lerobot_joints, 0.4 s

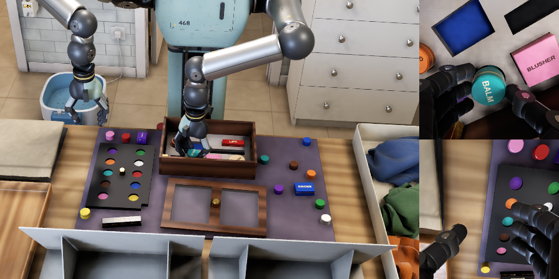R joints 138 62 -137 128 -74 14 49, 414 -333 177, 1 1 -100, -17 98 1, 50, tips 0 -35 145, 23 33 146, 0 33 146, -23 33 146. L joints 99 7 -112 107 -68 3 62, 420 -14 59, -1 0 -100, 59 80 -1, 35, tips 0 26 145, 23 -24 146, 0 -26 147, -23 -25 147. Torso joints 718. Base. Camera 1822 -46 1314, -76 4 -65, 1 100 6
{"right_j1.pos": 137.5, "right_j2.pos": 61.5, "right_j3.pos": -137.4, "right_j4.pos": 127.8, "right_j5.pos": -73.8, "right_j6.pos": 13.8, "right_j7.pos": 49.3, "right_grip.pos": 39, "right_thumb_x.pos": 0.0, "right_thumb_y.pos": -34.7, "right_thumb_z.pos": 144.9, "right_index_x.pos": 23.0, "right_index_y.pos": 32.6, "right_index_z.pos": 146.5, "right_middle_x.pos": 0.0, "right_middle_y.pos": 32.6, "right_middle_z.pos": 146.5, "right_ring_x.pos": -23.0, "right_ring_y.pos": 32.6, "right_ring_z.pos": 146.5, "left_j1.pos": 98.8, "left_j2.pos": 7.2, "left_j3.pos": -111.6, "left_j4.pos": 106.5, "left_j5.pos": -67.7, "left_j6.pos": 3.1, "left_j7.pos": 61.7, "left_grip.pos": 28, "left_thumb_x.pos": 0.0, "left_thumb_y.pos": 26.4, "left_thumb_z.pos": 145.1, "left_index_x.pos": 23.0, "left_index_y.pos": -24.3, "left_index_z.pos": 146.4, "left_middle_x.pos": 0.0, "left_middle_y.pos": -26.0, "left_middle_z.pos": 147.4, "left_ring_x.pos": -23.0, "left_ring_y.pos": -24.5, "left_ring_z.pos": 146.6, "t1.pos": 717.6, "forward.pos": 0.0, "left.pos": 0.0, "turn_left.pos": 0.0}

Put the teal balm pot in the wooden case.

{"right_j1.pos": 137.5, "right_j2.pos": 61.5, "right_j3.pos": -137.4, "right_j4.pos": 127.8, "right_j5.pos": -73.8, "right_j6.pos": 13.8, "right_j7.pos": 49.3, "right_grip.pos": 40, "right_thumb_x.pos": 0.0, "right_thumb_y.pos": -34.7, "right_thumb_z.pos": 145.0, "right_index_x.pos": 23.0, "right_index_y.pos": 32.9, "right_index_z.pos": 146.5, "right_middle_x.pos": 0.0, "right_middle_y.pos": 32.9, "right_middle_z.pos": 146.5, "right_ring_x.pos": -23.0, "right_ring_y.pos": 32.9, "right_ring_z.pos": 146.5, "left_j1.pos": 98.6, "left_j2.pos": 7.3, "left_j3.pos": -111.9, "left_j4.pos": 106.3, "left_j5.pos": -67.6, "left_j6.pos": 2.9, "left_j7.pos": 61.4, "left_grip.pos": 16, "left_thumb_x.pos": 0.0, "left_thumb_y.pos": 18.8, "left_thumb_z.pos": 143.2, "left_index_x.pos": 23.0, "left_index_y.pos": -24.2, "left_index_z.pos": 146.5, "left_middle_x.pos": 0.0, "left_middle_y.pos": -13.2, "left_middle_z.pos": 144.2, "left_ring_x.pos": -23.0, "left_ring_y.pos": -24.0, "left_ring_z.pos": 146.6, "t1.pos": 717.6, "forward.pos": 0.1, "left.pos": -0.1, "turn_left.pos": 0.0}
